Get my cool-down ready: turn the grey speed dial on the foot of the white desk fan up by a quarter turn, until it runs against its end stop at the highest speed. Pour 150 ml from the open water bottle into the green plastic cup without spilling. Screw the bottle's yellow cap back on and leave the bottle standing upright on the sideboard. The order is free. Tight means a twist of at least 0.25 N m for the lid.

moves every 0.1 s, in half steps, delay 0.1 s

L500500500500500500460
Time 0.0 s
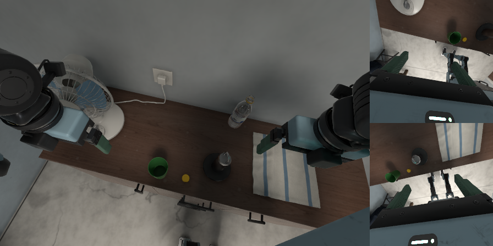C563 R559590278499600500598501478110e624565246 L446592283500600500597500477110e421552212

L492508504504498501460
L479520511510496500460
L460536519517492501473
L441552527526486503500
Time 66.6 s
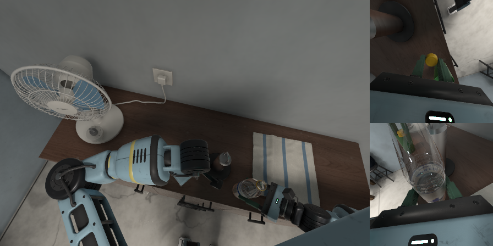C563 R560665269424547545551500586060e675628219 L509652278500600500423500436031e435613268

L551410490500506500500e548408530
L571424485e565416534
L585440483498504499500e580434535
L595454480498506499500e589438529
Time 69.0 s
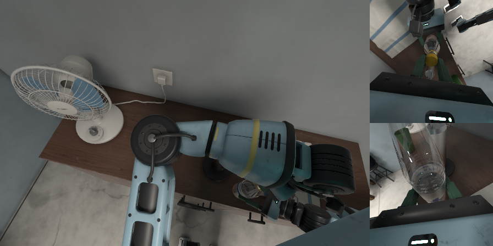C563 R560665269424547545551500586060e675628219 L564625266500600500415500447031e490582282

hold
hold
hold
hold
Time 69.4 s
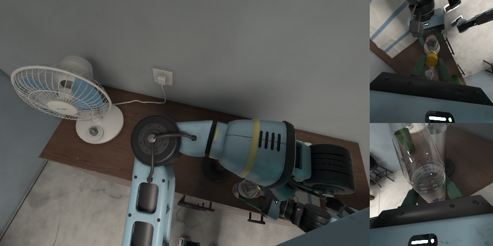C563 R560665269424547545551500586060e675628219 L564625266500600500415500447031e490582282

hold
hold
hold
hold
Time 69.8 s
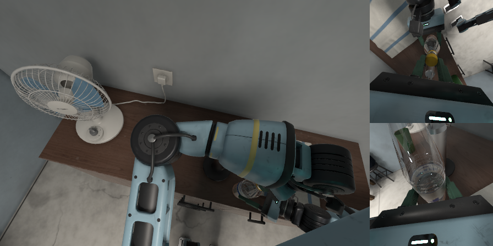C563 R560665269424547545551500586060e675628219 L564625266500600500415500447031e490582282

hold
hold
hold
hold
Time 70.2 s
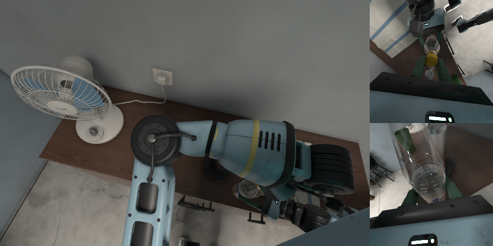C563 R560665269424547545551500586060e675628219 L564625266500600500415500447031e490582282

hold
hold
hold
hold
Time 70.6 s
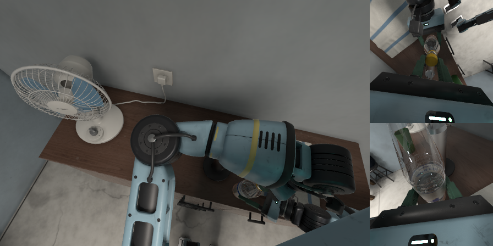C563 R560665269424547545551500586060e675628219 L564625266500600500415500447031e490582282

hold
hold
hold
hold
